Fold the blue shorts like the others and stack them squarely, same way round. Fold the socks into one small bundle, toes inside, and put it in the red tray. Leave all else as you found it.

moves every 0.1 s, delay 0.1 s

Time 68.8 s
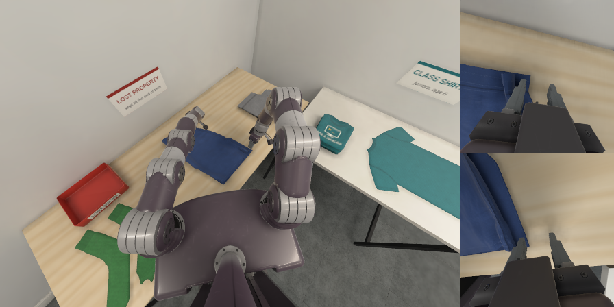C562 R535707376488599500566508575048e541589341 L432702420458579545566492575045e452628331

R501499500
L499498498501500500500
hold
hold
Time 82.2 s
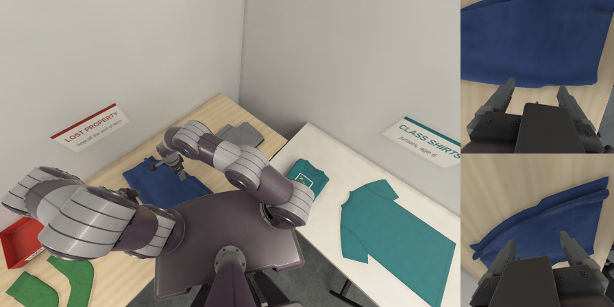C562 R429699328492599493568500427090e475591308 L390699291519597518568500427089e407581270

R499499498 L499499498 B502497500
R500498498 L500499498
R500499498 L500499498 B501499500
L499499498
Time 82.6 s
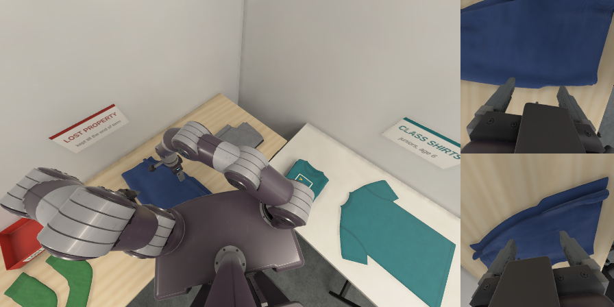C562 R428699327492599493568500427090e474591308 L389700290519597518568500427089e406581269

R500499499
hold
hold
hold
R500503499 L502503500
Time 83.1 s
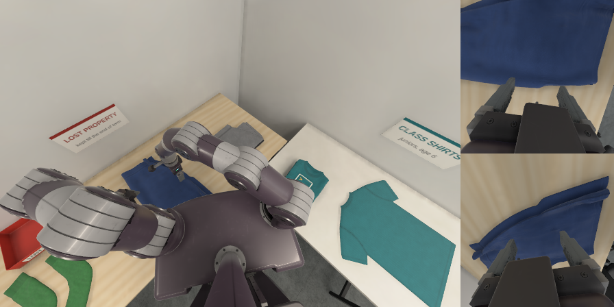C562 R428699327492599493568500427090e474591308 L389699290519597518568500427089e406581269

R499507499 L503507501499500501500
R499510499501500499500 L503510501498500502500
R499511499 L503511501
R498512499 L503512501499500502500
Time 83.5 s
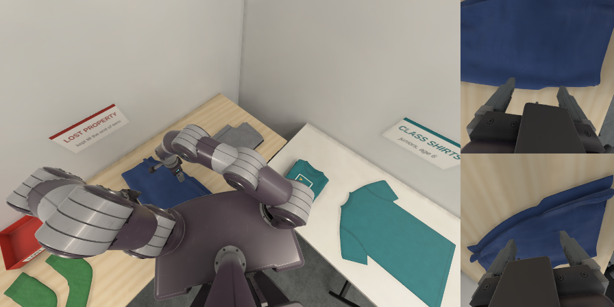C562 R427703327493600494568500427090e473594308 L390703291517597516568500427089e406583271

R498514498501500500500 L503513501498500503500
R498515498501500499500 L503514501498500503500
R498515499501500499500 L503514501498500502500
R499515499 L503515501498500502500e493511509
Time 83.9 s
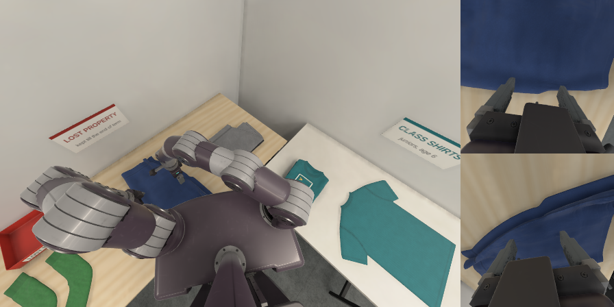C562 R426709326495600494568500427090e472600307 L391710292514598513568500427089e405588273

R499516499501500500500 L502515501498500503500e492511510
R500516499502500499500 L502515500498500503500
R501515499 L501514499498500502500
R501514500 L501513499
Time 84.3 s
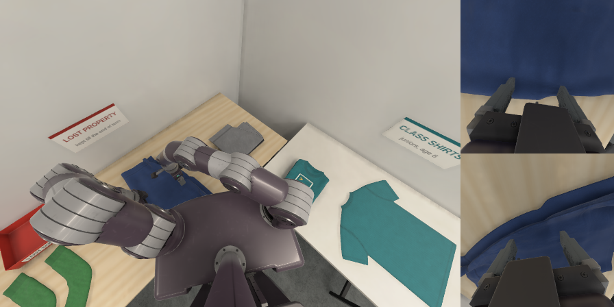C562 R425716326496600496568500427090e471607307 L391716292511599510568500427089e403592277

R501514500 L501513499500500501500
R501512499 L501512499
R501511499 L501510499
R501510499 L501509499
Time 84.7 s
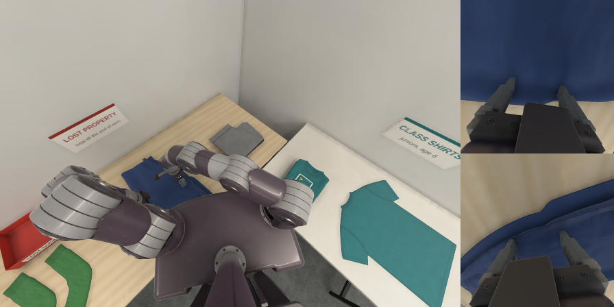C562 R425722326496600496568500427090e471614306 L391722292510599509568500427089e402598278

R501508500 L501507500
R501504500 L501503500
hold
hold
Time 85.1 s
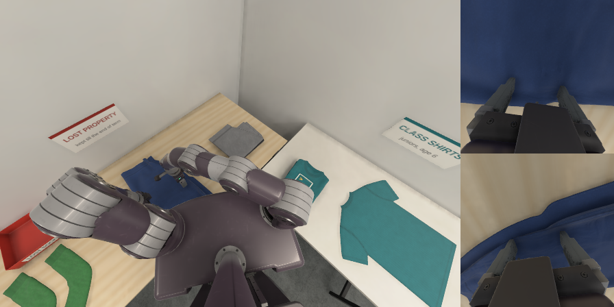C562 R425725326496600496568500427090e470618307 L391725292510599510568500427088e402600278

hold
hold
hold
R502500500
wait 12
R501501500
R501503500500500500497 L501502499500500500497
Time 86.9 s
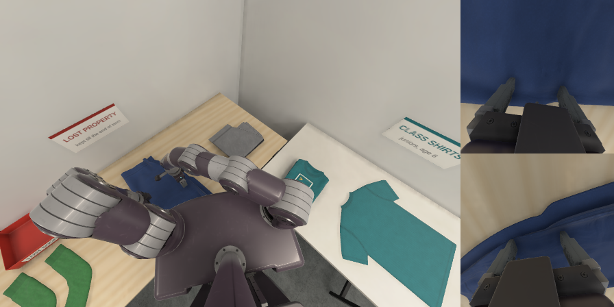C562 R425725326496600496568500427090e470617307 L391725292510599510568500427088e402600278

hold
hold
hold
R501502499501500500494 L502502500500500499496
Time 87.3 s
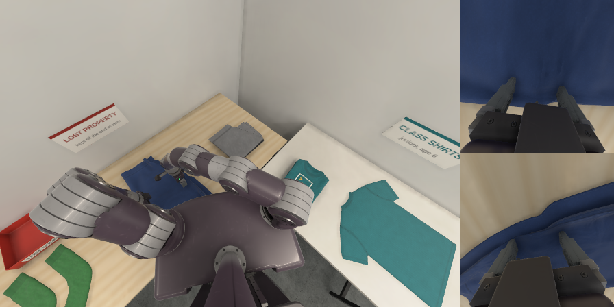C562 R425726327496600496568500427087e470618307 L391725292509599510568501427086e401601278

hold
L502501499500500500497
hold
hold
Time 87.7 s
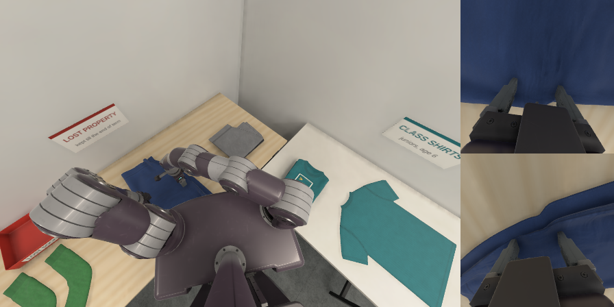C562 R425726327496600497568500427081e470618307 L391725292509599510569501427079e402600278

R501502500500500501494 L502502499500500499496
hold
hold
hold
